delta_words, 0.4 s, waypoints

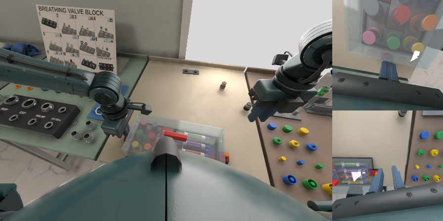R 264 317 224, 0 100 0, 100 0 1, 22. L -139 419 231, -1 100 0, -22 0 -98, 0. Base. Head 0 52. Camera 1312, 0 79 62, 100 0 0

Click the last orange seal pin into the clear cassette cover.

R away 1 tipaway 0 L up 1 tipnear 1 open 1 B500500500 E500499
